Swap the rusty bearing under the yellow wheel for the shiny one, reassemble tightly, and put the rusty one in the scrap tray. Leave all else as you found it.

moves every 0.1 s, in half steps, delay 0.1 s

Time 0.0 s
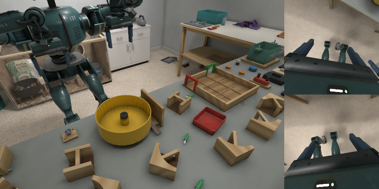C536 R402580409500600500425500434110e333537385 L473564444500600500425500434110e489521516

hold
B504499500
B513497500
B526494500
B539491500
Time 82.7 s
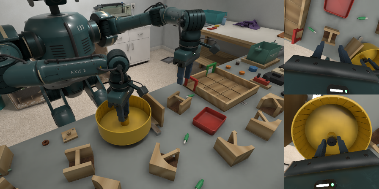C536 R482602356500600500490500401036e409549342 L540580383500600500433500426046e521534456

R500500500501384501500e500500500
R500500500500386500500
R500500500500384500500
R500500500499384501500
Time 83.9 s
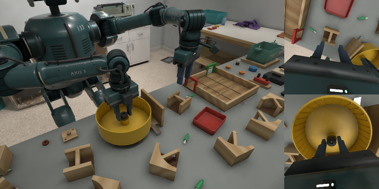C536 R482602356500600500567500574036e409551342 L540580383500600500433500426046e521534456

R500500500500474500500
R500500500500558500500
R501500501499602499500
R500500500499608499500
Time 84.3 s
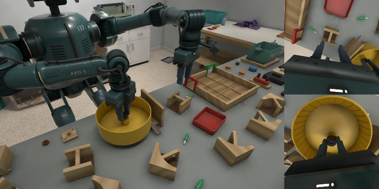C536 R482602356500600500559500581029e409550342 L540580383500600500433500426046e521534456

R500500500499610499500e500496500
R500500500500610500500
R500500500501610499500
R500500500500608497500e499496499
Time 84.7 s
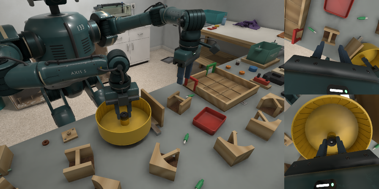C536 R482602356500600500600500506029e409550342 L540580383500600500433500426046e521534456

R500500500499610499500
R500500500500610497500
R500500500500610497500
R500500500500610497500e499496499
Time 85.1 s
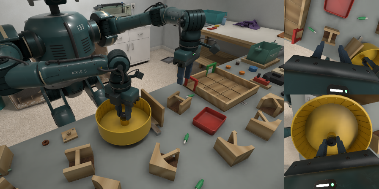C536 R482602356500600500574500433029e409550342 L540580383500600500433500426046e521534456

R500500500499608499500
R500500500499608499500
R500500500499610499500e500498500
R499500501499608499500
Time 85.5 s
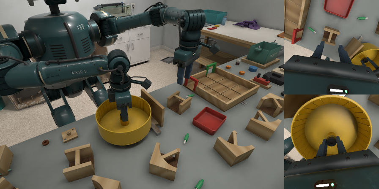C536 R482602356500600500514500401029e409550342 L540580383500600500433500426046e521534456

R499500501499610499500
R499500501499602499500e500494500
R499500501499566499500
hold
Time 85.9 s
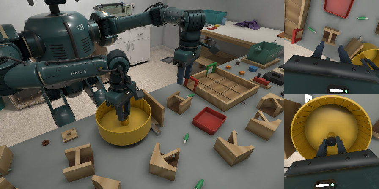C536 R482603356500600500436500423029e409549342 L540581383500600500433500426046e521534456

hold
hold
R499500501500516500500
R499500501500532500500
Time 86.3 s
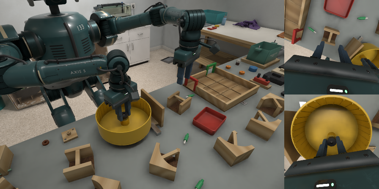C536 R482602356500600500433500426029e409549342 L540580383500600500433500426046e521534456

R500500500500540500500
R500500500500536500500
R500500500500522500500
hold
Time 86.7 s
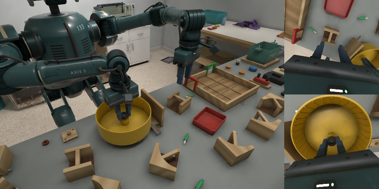C536 R482602356500600500416500446027e409549342 L540580383500600500433500426046e521534456

hold
R500500500500514500500
R500500500500526500500
R500500500500532500500
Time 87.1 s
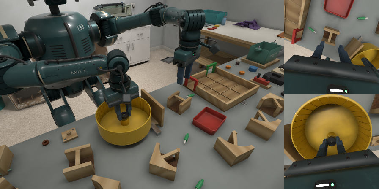C536 R482602356500600500414500450027e409549342 L540580383500600500433500426046e521534456

R500500500500530500500
R500500500500520500500
hold
hold
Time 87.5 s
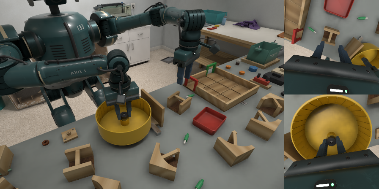C536 R482602356500600500406500465027e409549342 L540580384500600500433500426046e521534456

R501500499500504500513
hold
R500500500
hold
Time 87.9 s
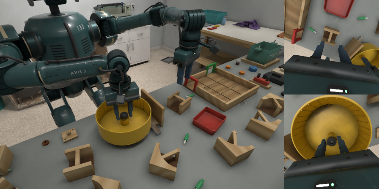C536 R482603356500600500406500467040e409549342 L540580383500600500433500426046e521534456

R500496500
R500480500e499480501
R497462500500500500494e499470501
R481442496e483472492
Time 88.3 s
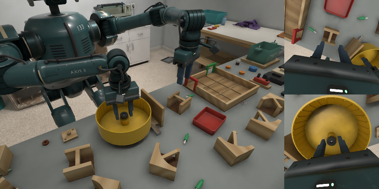C536 R482600356500600500406500467040e409546342 L540580383500600500433500426046e521534456

R459436491e465470481
R429454482
R407482479
R396496476
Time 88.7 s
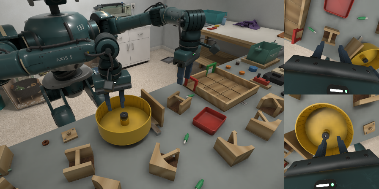C536 R474590354500600500406500467034e401542338 L540580384500600500433500426046e521534456

R393500476501500501500
R393502476
R395502475
R395502475e396502487
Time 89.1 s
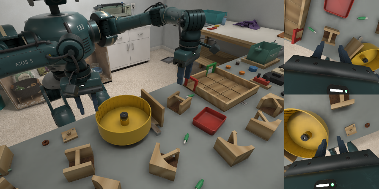C536 R449589348501600499406500467034e375544329 L540580383500600500433500426046e521534456

R395500475501500501500
R396500476
R396504476
R403518477
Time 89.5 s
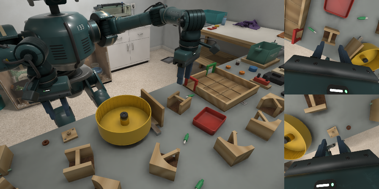C536 R429589343500600500406500467034e357545329 L540580384500600500433500426046e521534456

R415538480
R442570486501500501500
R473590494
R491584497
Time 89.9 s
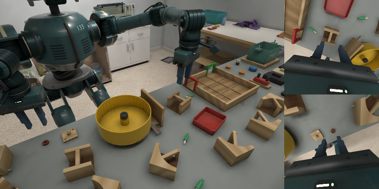C536 R411600339500600500406500467034e337552333 L540580384500600500433500426046e521534456

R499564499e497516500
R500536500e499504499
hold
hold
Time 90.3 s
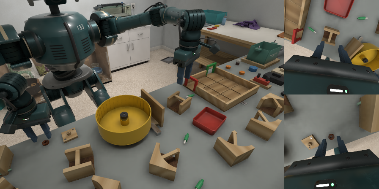C536 R411611339500600500406500467034e337554333 L540580383500600500433500426046e521534456

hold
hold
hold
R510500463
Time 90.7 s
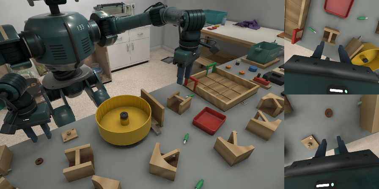C536 R411611339500600500406500467034e337554333 L540580384500600500433500426046e521534456

R518500426
R517500412
R515500423
R510500452
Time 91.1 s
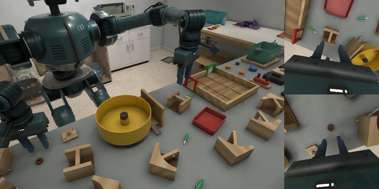C536 R413611327500600501406500467034e339554332 L540580383500600500433500426046e521534456

hold
hold
hold
hold
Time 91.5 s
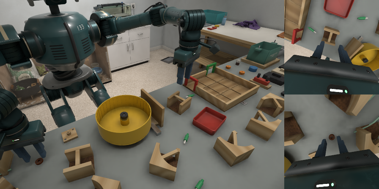C536 R415611321500600500406500467034e341555331 L540580384500600500433500426046e521534456

R500524500499500499497
R499546501
R499538501500500500483
hold
